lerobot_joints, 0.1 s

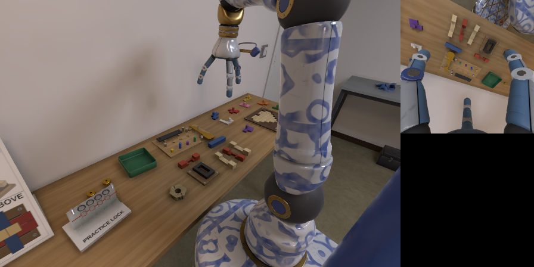R joints -1 9 -27 86 4 86 -117, 435 -160 308, 0 0 -100, 0 100 0, 142, tips 0 -82 147, 71 41 147, -71 41 147. Torso joints 516. Base. Camera -22 335 529, 63 -56 -54, -64 -77 5
{"j1.pos": -0.7, "j2.pos": 8.8, "j3.pos": -27.4, "j4.pos": 86.0, "j5.pos": 4.0, "j6.pos": 86.2, "j7.pos": -116.8, "grip.pos": 100, "thumb_x.pos": 0.0, "thumb_y.pos": -81.8, "thumb_z.pos": 146.7, "index_x.pos": 70.7, "index_y.pos": 40.8, "index_z.pos": 146.7, "middle_x.pos": -70.7, "middle_y.pos": 40.8, "middle_z.pos": 146.7, "t1.pos": 516.3, "forward.pos": 0.0, "left.pos": 0.0, "turn_left.pos": 0.0}

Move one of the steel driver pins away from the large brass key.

{"j1.pos": -0.2, "j2.pos": 9.9, "j3.pos": -27.4, "j4.pos": 86.4, "j5.pos": 4.5, "j6.pos": 84.9, "j7.pos": -117.3, "grip.pos": 100, "thumb_x.pos": 0.0, "thumb_y.pos": -77.8, "thumb_z.pos": 146.7, "index_x.pos": 66.7, "index_y.pos": 38.8, "index_z.pos": 146.7, "middle_x.pos": -66.7, "middle_y.pos": 38.8, "middle_z.pos": 146.8, "t1.pos": 516.3, "forward.pos": 0.0, "left.pos": 0.0, "turn_left.pos": 0.0}
